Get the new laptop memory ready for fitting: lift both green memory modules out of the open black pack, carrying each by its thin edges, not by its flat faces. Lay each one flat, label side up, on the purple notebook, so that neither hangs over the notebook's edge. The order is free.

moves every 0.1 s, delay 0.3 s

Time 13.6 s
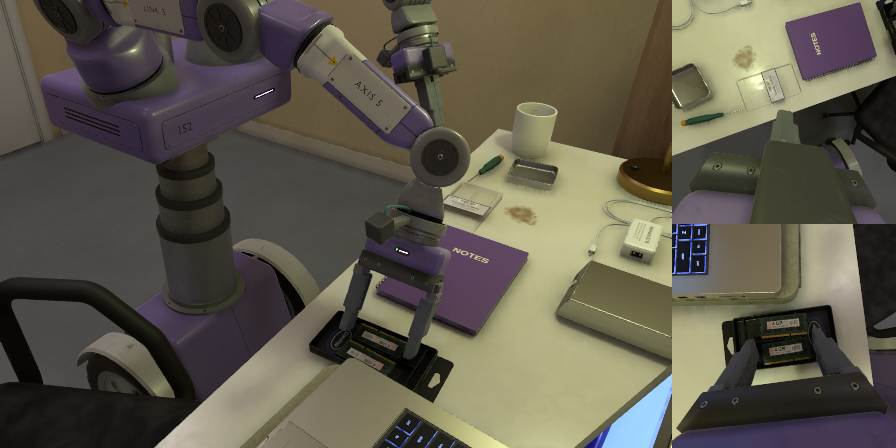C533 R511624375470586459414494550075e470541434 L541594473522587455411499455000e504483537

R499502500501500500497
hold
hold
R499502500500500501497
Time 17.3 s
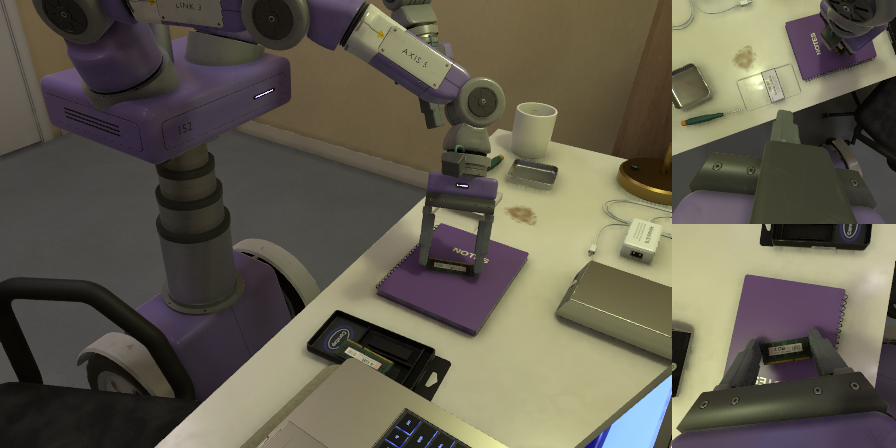C533 R540622411487587452403500525067e480542456 L541594472522587455411500455000e504483537

hold
hold
hold
hold
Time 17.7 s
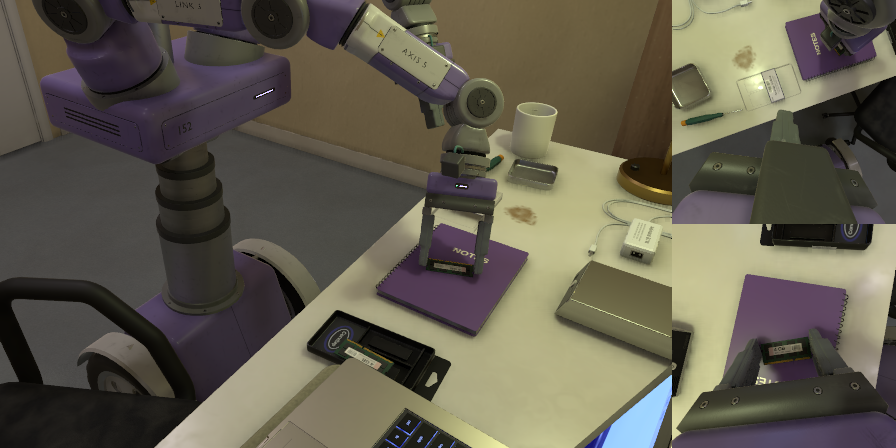C533 R540622411488586451403500524067e480542455 L541594473522586455411500455000e504483537

hold
R499498500
R499493500
R495486493500502500500
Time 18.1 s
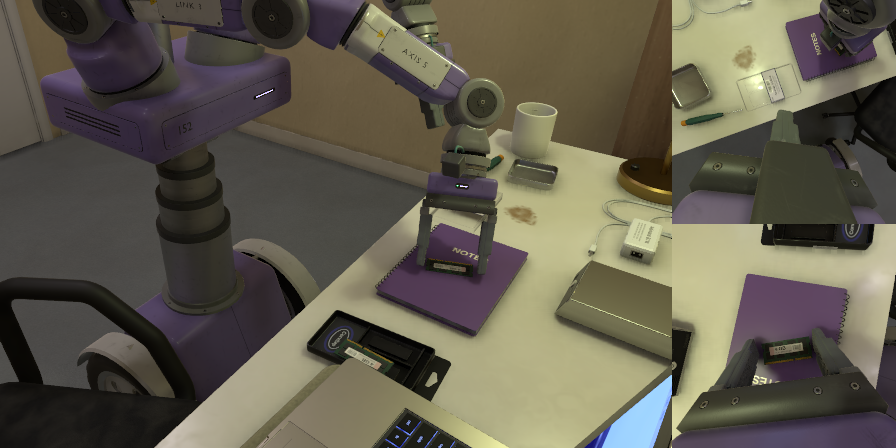C533 R540622411488586451403500524075e480542456 L541594473522587455411499455000e504483537

R486482481501505501500
R476484470501507501500
R471489462501507501500
R468493457500507502500
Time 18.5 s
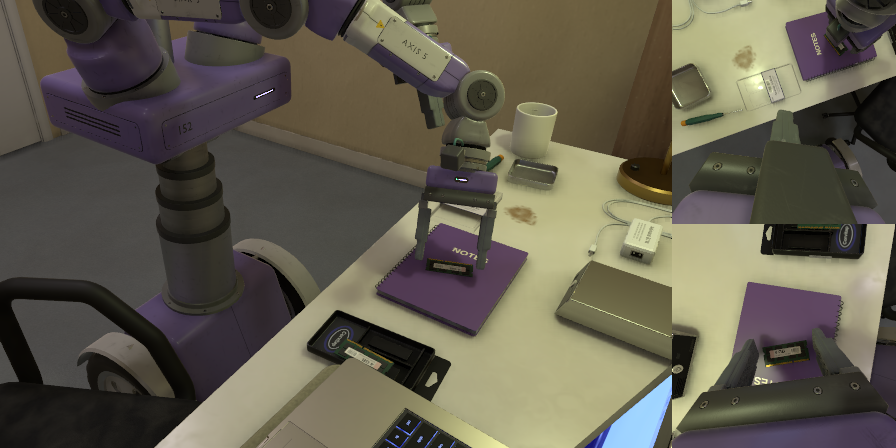C533 R538618409487587452403500526075e479538455 L541594473522586455411499455000e504483537

R467496456500507502500
R468499457501506501500
R468502457501506501500
R470505460500506502500
